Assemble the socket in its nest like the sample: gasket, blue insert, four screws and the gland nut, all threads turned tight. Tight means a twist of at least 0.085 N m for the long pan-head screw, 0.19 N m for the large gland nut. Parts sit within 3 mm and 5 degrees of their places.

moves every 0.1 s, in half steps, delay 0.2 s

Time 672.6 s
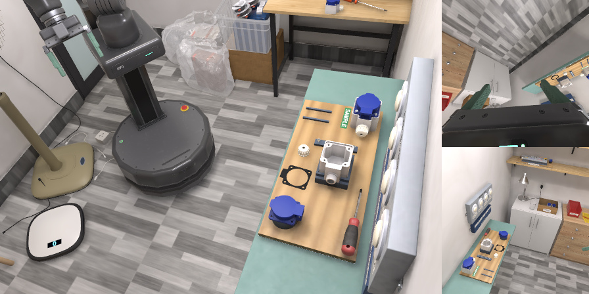C550 R380662469532583454588492546110e373560572

hold
R501500501 B502500500
B509502500
B518503500
B527505500
B535506500
B542508501
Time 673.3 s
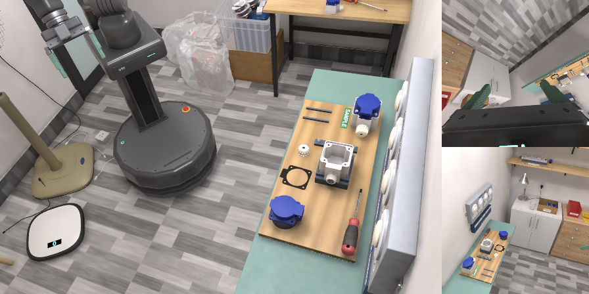C550 R384662464532583454588491546110e377560567

B549509501
B555510500
B560511500
R501500499 B564512501
B567513501
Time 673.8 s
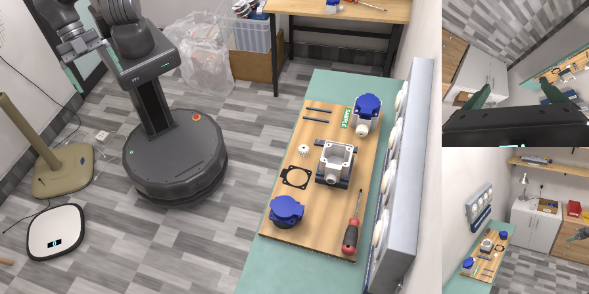C550 R403662444532583454588492546110e396560546

B569513500
B570513500
B569512501
B567512501
B564512500
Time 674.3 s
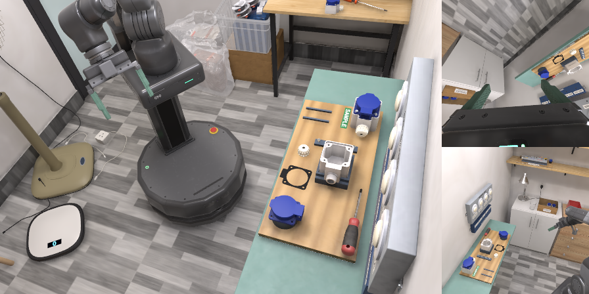C550 R428662415532583454588492546110e421560518

B560511500
B555510501
B549509501
B542508500
B534506500
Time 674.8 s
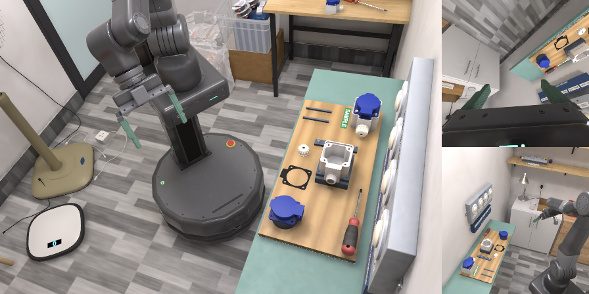C550 R450662391532583454588492546110e442560494

B526505500
B518503500
B509502500
hold
hold
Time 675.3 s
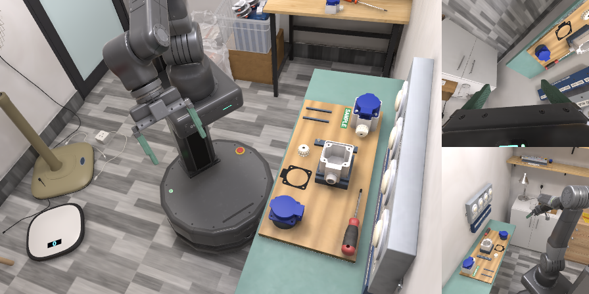C550 R459662381532583454588492546110e451560485

hold
hold
hold
hold
R504502502
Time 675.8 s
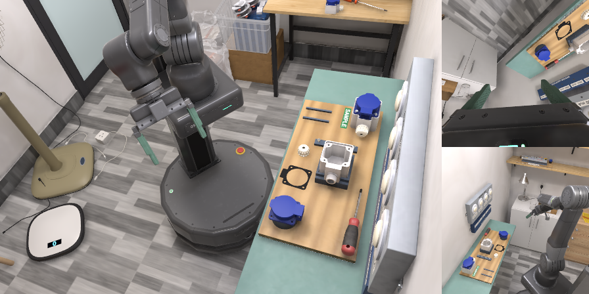C550 R458662382532583454588492546110e451560485

R525520509500494500500
R549540517499488501495
R566556524497482503500
R577562527497480500490
R581566528497480500500
R580568530499480501495
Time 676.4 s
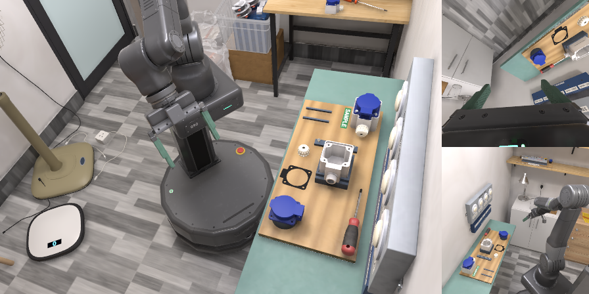C550 R469671386536583456583493555109e452560480

R580570530499480501500
R580568530497480500494
R581568528497478500500
R580568530499478501496
R578570528499480501500
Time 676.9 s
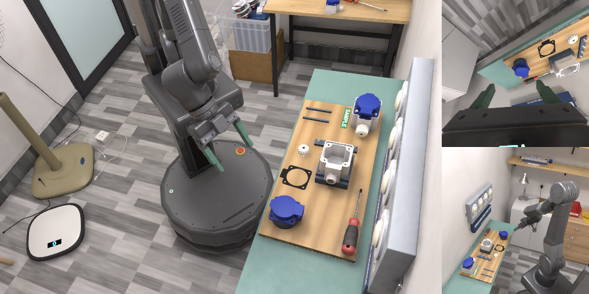C550 R491690393543582462572495570089e461564465

R578570528497480500500
R577570527497478500500
R577570527497478500500
R576572525497478500500
R570570522497480500500
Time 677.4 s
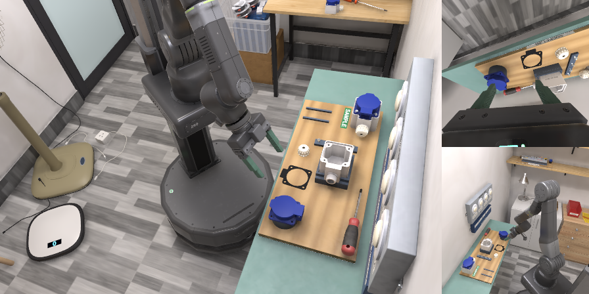C550 R512709401548582469557498582085e475573446

R556560516499484499500
R536544510499488499500
R518522505
R506506503
hold
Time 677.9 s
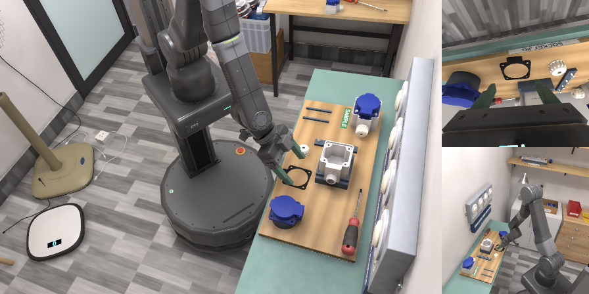C550 R527725405551582474544501590085e486584433

hold
hold
hold
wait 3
R499496501
R497496503
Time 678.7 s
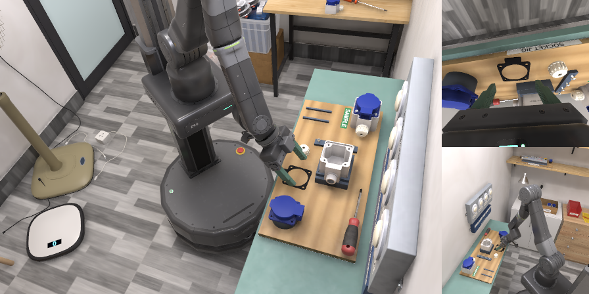C550 R527726405552582475544500590085e486585433

R498498504500498500500
hold
hold
R499512501500500500496
R497526503500500500494
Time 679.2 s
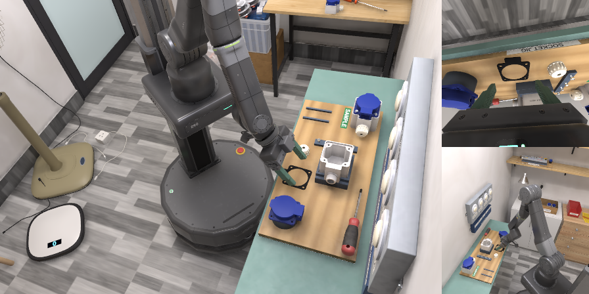C550 R527726406552582475543500590085e486584433

R497530503
R497526503
R500518503
R501510501
hold
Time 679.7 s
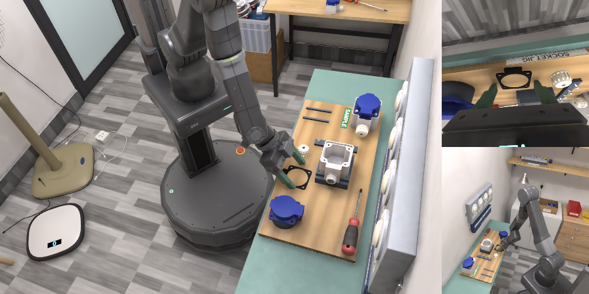C550 R527732406552582475543500590079e487590426

hold
R500502500500500500463
hold
hold
hold
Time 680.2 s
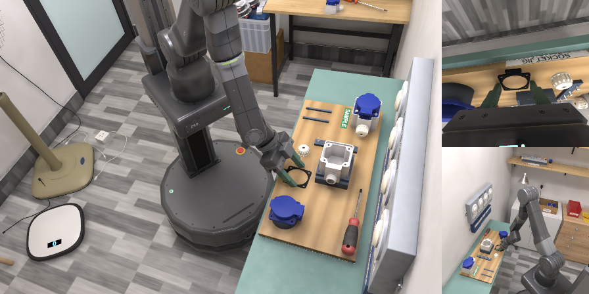C550 R527732406552582475543500590044e487591425

hold
hold
R503476503496488496500
R507452504493474490500
R507446504493466487500
R508456506493464487500
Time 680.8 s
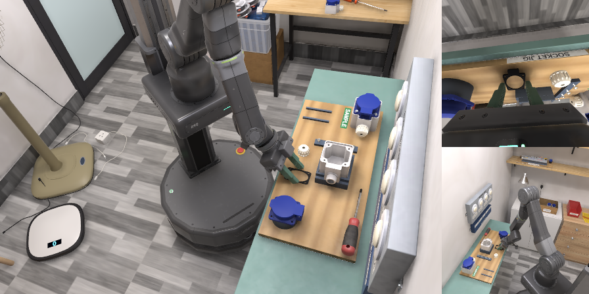C550 R528728406557579478535501594043e485587428

R511462506492464488500
R514462506492464488500
R515464505493464490500
R517466506495462491500
R518468505496462493500
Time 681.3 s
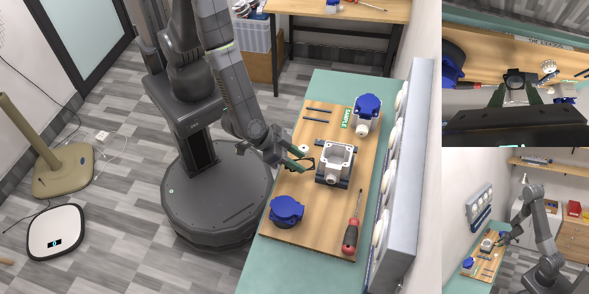C550 R531717407570571495502505600043e481583431

R520468506496462493500
R522470506495462494500
R524472508494460497500
R525474507496460498500
R524474505497462500500
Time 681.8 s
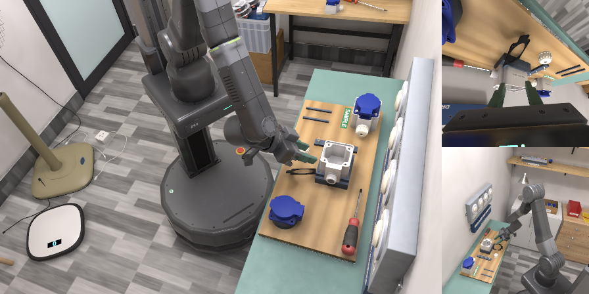C550 R537709408571568518466510594042e482582434

R525478507497462503500
R527480505496462504500
R530482505497462506500
R528484504496462507500
R530490502495462510500
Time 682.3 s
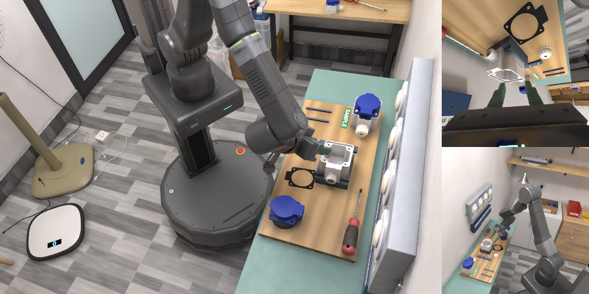C550 R544703409559571540435511575042e489584435

R531496504495464510500
R530504502495464513500
R525514501494466514500
R517524501492468515500
R507528502492472515500
